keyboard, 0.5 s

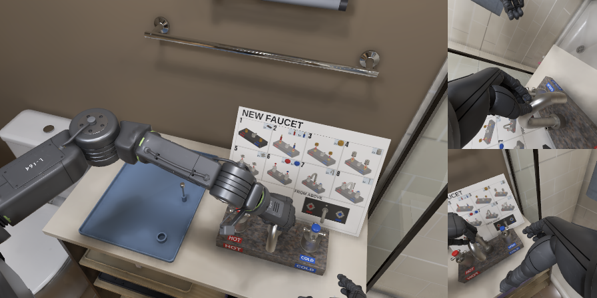R 190 625 237, -44 65 61, 88 18 45, 81, tips 13 -10 103, 18 89 104, 3 90 105, -11 90 102, -24 88 86. L 128 670 404, 10 94 33, -96 0 29, 2, tips 12 -31 105, 20 -47 105, 5 -45 103, -8 -34 56, -17 -33 50. Base. Camera 885, 1 72 69, 100 -1 0

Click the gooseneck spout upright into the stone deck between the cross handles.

R> a1 s1 L> d1 f7 w2 z2 middle 0 -1 0
